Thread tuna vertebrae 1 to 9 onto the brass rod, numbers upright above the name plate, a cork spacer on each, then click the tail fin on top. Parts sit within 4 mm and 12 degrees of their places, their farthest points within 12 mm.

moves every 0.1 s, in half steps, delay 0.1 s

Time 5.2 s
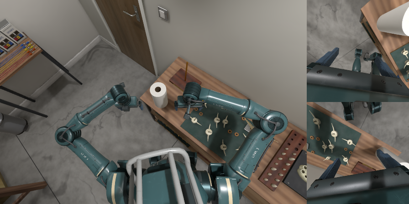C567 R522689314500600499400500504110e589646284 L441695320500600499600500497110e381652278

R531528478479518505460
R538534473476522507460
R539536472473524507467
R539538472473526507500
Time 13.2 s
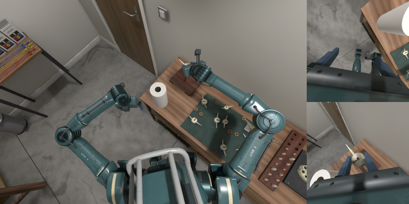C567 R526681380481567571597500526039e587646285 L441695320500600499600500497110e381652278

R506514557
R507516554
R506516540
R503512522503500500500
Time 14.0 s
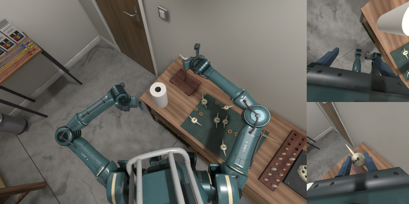C567 R528687392480567572596500526039e582652291 L441695320500600499600500497110e381652278

R500508500e497494500
Re497494500
hold
hold
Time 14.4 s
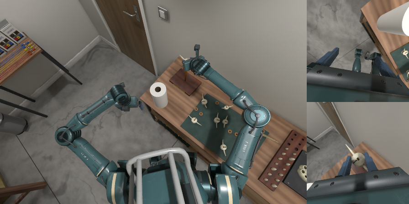C567 R528688392480567572596500526039e581652291 L441695320500600499600500497110e381652278

R500502500
hold
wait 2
R500508500
R500522500
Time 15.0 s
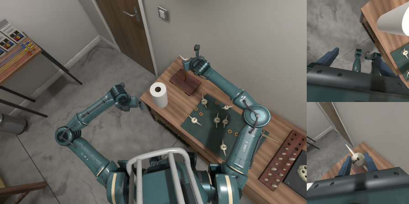C567 R528688392480567572596500526039e582652291 L441695320500600499600500497110e381652278

R500548500
R500576500
R500598500
R500606500
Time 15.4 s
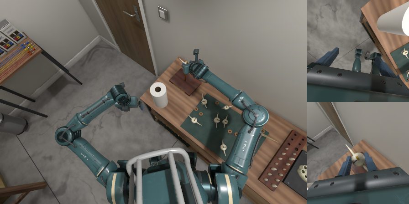C567 R528701392480567572596500526039e583658292 L441695320500600499600500497110e381652278

R500608500
R500610500498500501500
R499608498
R499602498
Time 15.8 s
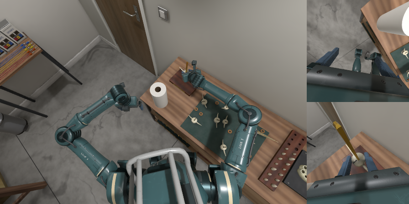C567 R528726392480567571597500526039e582670295 L441695320500600499600500497110e381652278

R500584500
R500558500
R499530498
R500510500
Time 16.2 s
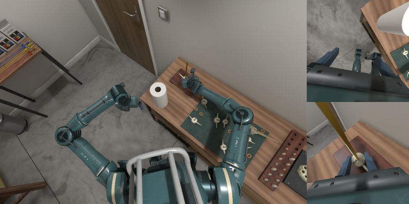C567 R528742392481567572597500526039e580678296 L441695320500600499600500497110e381652278

R500502500
hold
hold
R500502500
R500506500
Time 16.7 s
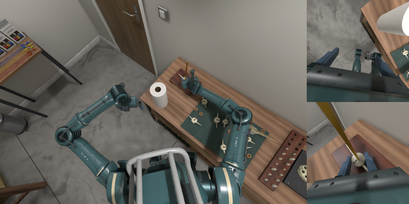C567 R528743392481567572597500526039e580678296 L441695320500600499600500497110e381652278

R500510500
R500512500
R500512500
R500510500
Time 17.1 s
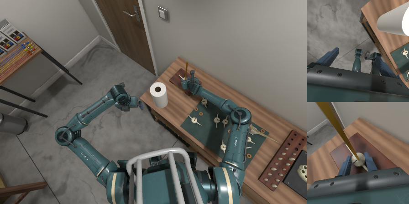C567 R528745392481567572597500526039e580680296 L441695320500600499600500497110e381652278

R500500500
hold
hold
hold
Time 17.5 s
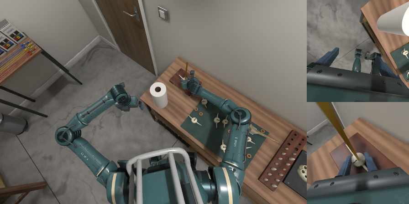C567 R528745392481567572597500526039e580680296 L441695320500600499600500497110e381652278

hold
hold
R500500500500500500515
hold
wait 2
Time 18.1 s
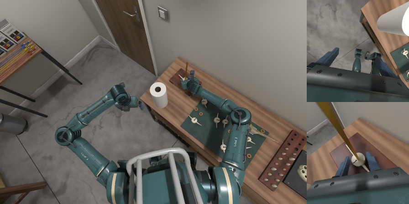C567 R528745392481567572597500526054e580680296 L441695320500600499600500497110e381652278

R499494498
R499480496
R504462488
R510444469
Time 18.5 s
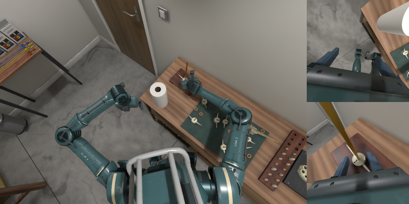C567 R528742391481567572597500526054e582677295 L441695320500600499600500497110e381652278

R515444445500498500500
R520466417500492500500e569472459
R521492399500486500500e578480444
R524510392500482500500
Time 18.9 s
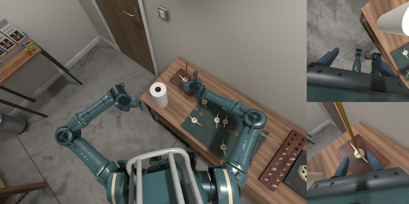C567 R531732377478567571595500530054e596671286 L441695320500600499600500497110e381652278

R523520391499480498500
R523524391497478500500
R521524392498478501500e561508427
R519522396500480500500e556508426
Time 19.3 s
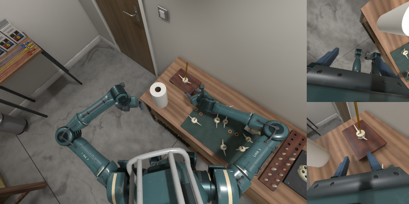C567 R537736353468567567590500544054e612673271 L441695320500600499600500497110e381653278

R517518410500484500500e542508435
R513514435498488501500
R507512461498492501500
R503506483
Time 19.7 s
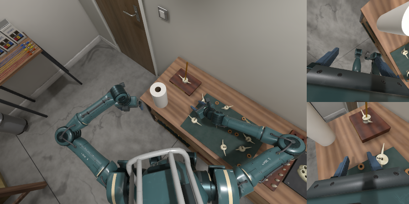C567 R540739336460567563585500553054e619675260 L441695320500600499600500497110e381652278

hold
hold
hold
hold
R504512502500498500483
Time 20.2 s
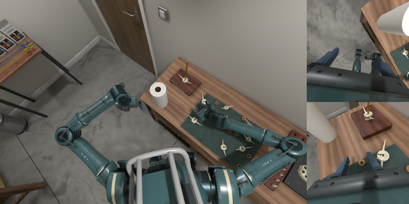C567 R540739335460567563584500554054e619675260 L441695320500600499600500497110e381652278

R508526504
R508540501
R504544499
R501536502
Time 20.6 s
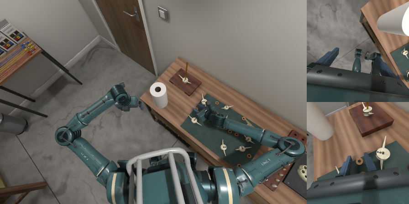C567 R542747335459567562584500555037e619679260 L441695320500600499600500497110e381652278

R501522502
R500510500
hold
R500500500
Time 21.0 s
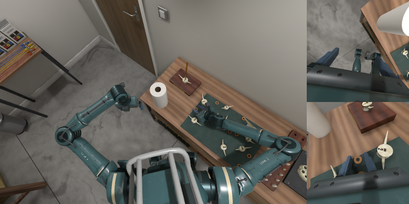C567 R542750336459567562584500555037e618681261 L441695320500600499600500497110e381652278

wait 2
R500500500500500500482
hold
R499500498
hold
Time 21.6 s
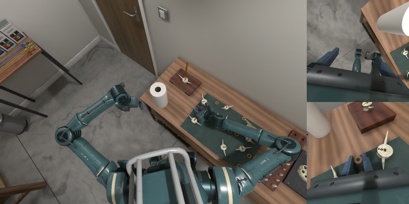C567 R542750335459567562584500555024e618681261 L441695320500600499600500497110e381652278

hold
hold
R500500500500500500493
R500500500500500500504
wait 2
R500492500
R500478500
R499456508
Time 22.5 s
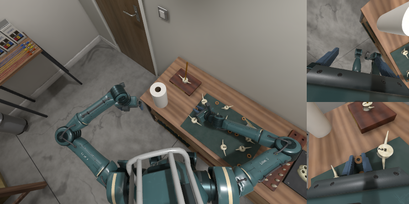C567 R542749335459567562584500555024e619680260 L441695320500600499600500497110e381652278

R495432521
R491418536
R487414554e481442528
R485414565e472440537
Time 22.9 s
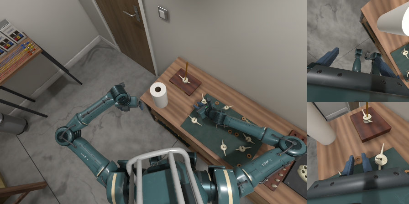C567 R540734341459567562584500555024e616670264 L441695320500600499600500497110e381652278

R484412568500502497500e469446536
R486414566e467454536
R483416566e468456530
R483416569501500502500e463462534
